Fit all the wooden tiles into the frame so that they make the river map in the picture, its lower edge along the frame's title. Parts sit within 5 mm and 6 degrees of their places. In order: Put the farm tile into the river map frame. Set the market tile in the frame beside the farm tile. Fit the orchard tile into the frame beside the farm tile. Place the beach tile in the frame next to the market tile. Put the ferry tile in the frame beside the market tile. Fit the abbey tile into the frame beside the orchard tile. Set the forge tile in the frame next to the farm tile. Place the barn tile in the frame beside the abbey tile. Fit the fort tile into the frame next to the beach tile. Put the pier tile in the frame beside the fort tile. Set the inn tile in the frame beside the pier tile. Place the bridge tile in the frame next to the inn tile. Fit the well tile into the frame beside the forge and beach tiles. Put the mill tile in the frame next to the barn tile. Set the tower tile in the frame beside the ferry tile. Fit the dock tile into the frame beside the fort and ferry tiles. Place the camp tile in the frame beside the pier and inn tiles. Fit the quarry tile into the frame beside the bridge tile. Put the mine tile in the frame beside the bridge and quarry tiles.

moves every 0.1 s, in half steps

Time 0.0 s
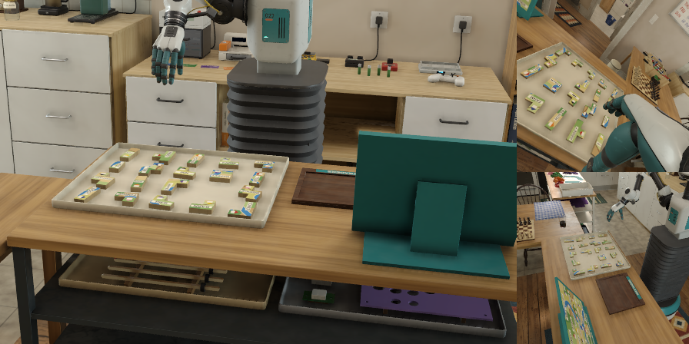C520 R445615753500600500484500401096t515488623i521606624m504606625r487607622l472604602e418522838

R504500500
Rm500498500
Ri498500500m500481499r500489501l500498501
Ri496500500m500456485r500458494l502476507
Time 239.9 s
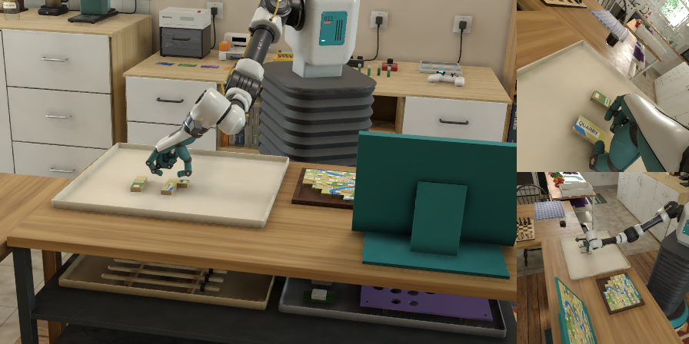C520 R450666684500600501401500513022t517521606i517573608m506543574r490540566l479539560e493626760

hold
hold
R502510501
R502520501498502499500
R501526503
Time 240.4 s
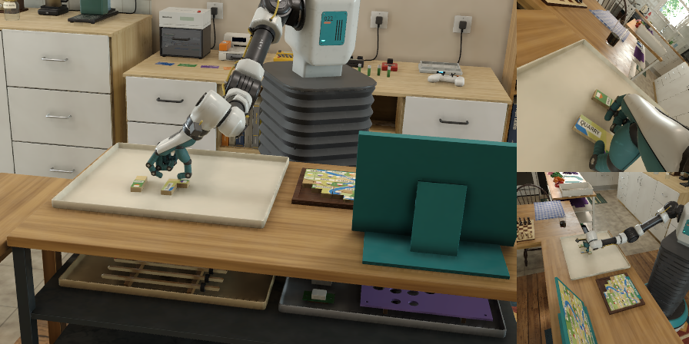C520 R450668684500600500401500513022t517521606i517573608m506543574r490540566l479539560e494626760

R501528503
R501522503
R502514501
hold
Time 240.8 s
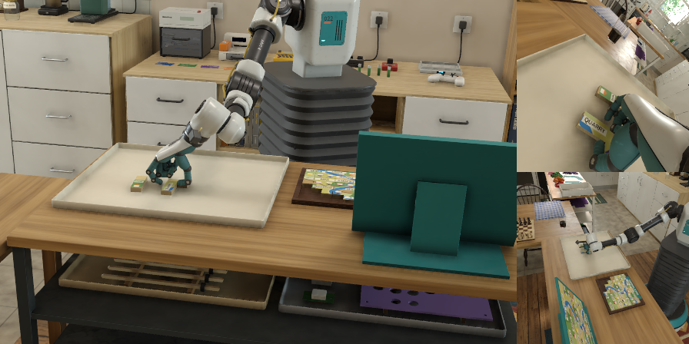C520 R450672684500600500401500514022t517521606i517573608m506543574r490540566l479539560e494627760

hold
R501500503
Rt501512500i501488500
hold
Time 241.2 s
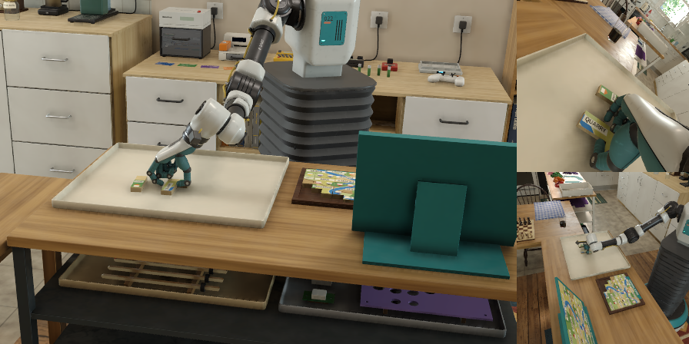C520 R450673684500600500401500514014t517526606i517567608m506543574r490540566l479539560e494627760

Ri501489500
Rt500501500i500499499
Rt500500498i501495497m500500498r500501498l500501498
Rt500504496i502491495m500500497r500500497l500500497
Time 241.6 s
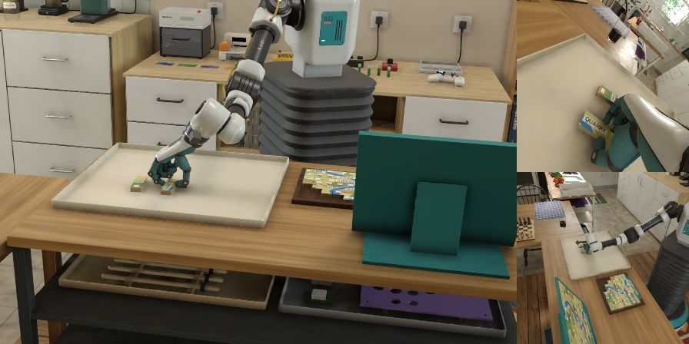C520 R450673684500600500401500514012t517527607i518565608m506543573r490540565l479539559e494627760

Rt500506496i502490495m500500497l501500497
Rt501508497i502489496m500500497r500500497l501500497
Rt501510496m500500497r500500497
Ri502488495m500500497r500500497l500500498
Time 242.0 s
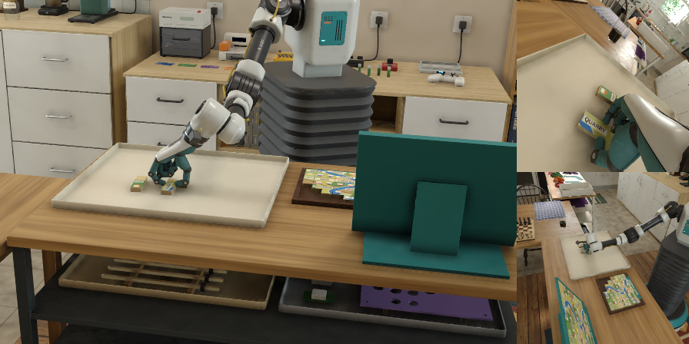C520 R450673684500600500401500514012t518527607i518565608m506544569r490540561l479539555e494627760

Rm500500497r500500497l500500498
R502500501
R502490501m500500497r500501497l500501498
R504478502
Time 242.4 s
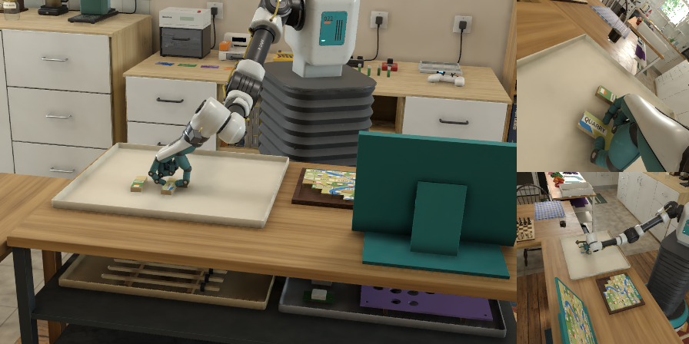C520 R450671684500600500401500514012t518527607i518565608m506544566r490540558l479540553e494627760

R511462501499494502500m500500497l500501498
R528454499500488500500
R559458495500474500500m500501498r499501499l500501499
R590468490500460500500
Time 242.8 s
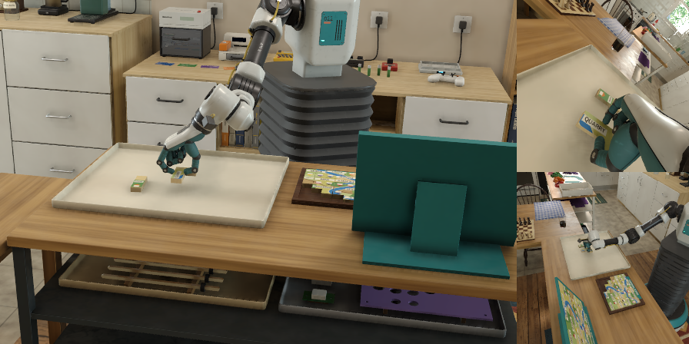C520 R458663683500600500400500501012t518527607i518565608m506544563r490541557l478541551e494629761

R610484487500450500500
R616494485500448500500m500501500r500502499
R620500485500448500500
R617502486500448500500
